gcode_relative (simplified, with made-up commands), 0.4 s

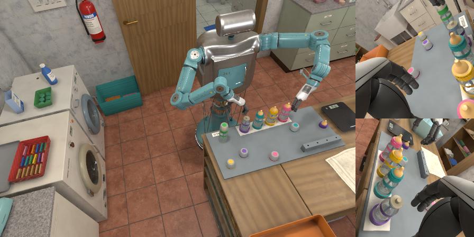R 444 -103 1068, -1 -1 -100, 53 85 -1, 64, tips 16 7 124, 21 86 126, 4 86 125. L 517 236 1067, -1 0 -100, -54 84 0, 58, tips 15 -10 124, 21 -83 125, 4 -83 125. Base. Camera 1220 -563 2063, -64 9 -76, 25 96 -9

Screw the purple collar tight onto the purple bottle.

T1 G91 G1 X0.0 Y0.0 Z0.0 A0.0 B0.0 C0.0 S64.0
T2 G91 G1 X0.0 Y0.0 Z0.0 A0.0 B-0.1 C0.0 S58.7
M100 (base) -34.0 -4.4 0.4
